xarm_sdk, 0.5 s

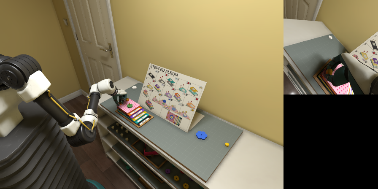R 426 -370 885, 0 1 -100, 93 -37 0, 12, tips 15 33 124, 24 60 125, 6 61 125, -10 41 57, -22 40 52. Base. Camera -468 -675 1558, 82 14 -56, 11 -99 -8
arm.set_servo_cartesian([425.7, -369.6, 885.2, -179.9, -0.5, 68.2])
arm.set_gripper_position(110)
arm.move_thumb(15.2, 33.3, 124.2)
arm.move_index(23.6, 60.3, 124.9)
arm.move_middle(6.0, 61.1, 125.2)
arm.move_ring(-9.8, 40.6, 57.5)
arm.move_little(-21.5, 40.5, 52.4)
base.move(0.0, 0.0, 0.0)

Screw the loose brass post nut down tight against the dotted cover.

arm.set_servo_cartesian([426.3, -369.4, 884.3, -179.6, 0.2, 6.6])
arm.set_gripper_position(0)
arm.move_thumb(16.7, 51.1, 117.9)
arm.move_index(21.8, 51.3, 121.9)
arm.move_middle(5.5, 51.0, 121.2)
arm.move_ring(-10.7, 42.3, 55.8)
arm.move_little(-21.5, 41.4, 50.6)
base.move(0.0, 0.1, 0.0)
